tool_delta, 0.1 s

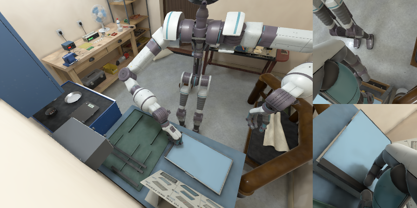R 31 956 464, -8 97 -21, 76 -8 -65, 1, tips 24 42 133, 27 72 134, 9 55 79. L 536 784 456, 8 89 -45, 26 -46 -85, 25, tips 21 -35 153, 30 -81 155, 6 -81 155. Base. Camera 992, -8 74 67, 99 10 0

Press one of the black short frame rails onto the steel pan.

R501499503501500499499t501511496i502491496m500500500 L499502500500500500499t500500500m500500500 B500500500
